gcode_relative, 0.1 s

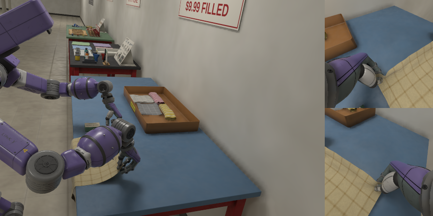R 559 -143 59, -39 20 -90, 92 17 -36, 0, tips 15 41 125, 20 52 126, 3 49 125, -13 47 122. L 558 195 58, -40 -31 -86, -92 17 36, 0, tips 14 -42 123, 22 -54 125, 4 -55 125, -12 -50 121. Base. Camera 363 -1011 694, 34 86 -37, 94 -32 12

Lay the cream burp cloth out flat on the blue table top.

T1 G91 G1 X3.2 Y0.0 Z-0.6
T2 G91 G1 X3.1 Y0.0 Z-1.0
